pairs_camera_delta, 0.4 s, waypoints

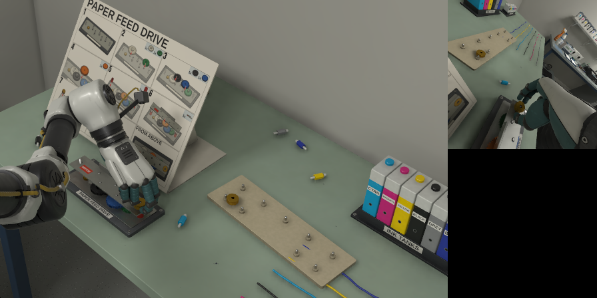R -169 104 1424, -2 79 61, 70 45 -55, 28, tips 15 26 124, 24 68 126, 6 68 125, -10 40 65, -21 39 59. Base. Camera 1042, 5 -77 -63

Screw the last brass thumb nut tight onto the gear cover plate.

position x=-1 y=-1 z=-2 grip=+1 thumb thumb_x=+0 thumb_y=-1 thumb_z=+0 index index_x=+0 index_y=+0 index_z=+0 middle middle_x=+0 middle_y=+1 middle_z=+0 ring ring_x=+0 ring_y=+0 ring_z=+1 little little_x=+0 little_y=+0 little_z=+0 | base forward=+0 left=+0 turn_left=+0.0
